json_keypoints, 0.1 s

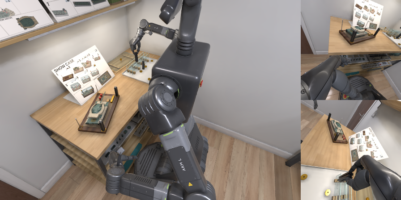R 458 -478 216, 0 0 -100, 51 86 0, 4, tips 15 33 124, 16 60 125, 6 44 66, -10 41 59, -20 38 54. L 153 257 55, -21 -72 -66, -97 9 21, 96, tips 15 12 123, 21 -106 124, 4 -106 125, -13 -107 122, -28 -104 102. Base. Camera -102 544 804, 27 -66 -70, -92 -39 1
{"right": {"points": [457.4, -477.8, 336.2, 451.8, -488.5, 216.2, 464.0, -467.9, 216.2], "thumb": [14.9, 32.9, 123.8], "index": [15.6, 59.7, 125.1], "middle": [6.4, 44.0, 65.7], "ring": [-9.9, 40.6, 58.7], "little": [-20.2, 38.0, 54.2]}, "left": {"points": [177.9, 344.3, 133.6, 96.4, 262.6, 66.9, 209.3, 252.2, 42.5], "thumb": [15.1, 12.0, 123.1], "index": [21.1, -105.7, 124.2], "middle": [4.0, -106.2, 125.3], "ring": [-12.5, -106.9, 121.5], "little": [-28.1, -104.4, 102.2]}, "base": [0.0, 0.0, 0.000]}

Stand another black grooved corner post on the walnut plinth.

{"right": {"points": [457.3, -477.6, 336.1, 452.7, -486.6, 216.1, 462.9, -469.4, 216.1], "thumb": [17.0, 53.0, 116.6], "index": [18.8, 40.6, 117.7], "middle": [6.3, 43.8, 65.8], "ring": [-10.1, 40.9, 58.1], "little": [-19.4, 37.8, 54.4]}, "left": {"points": [177.8, 344.4, 133.5, 96.2, 262.7, 67.0, 209.1, 252.2, 42.5]}, "base": [-1.0, 0.1, 0.035]}
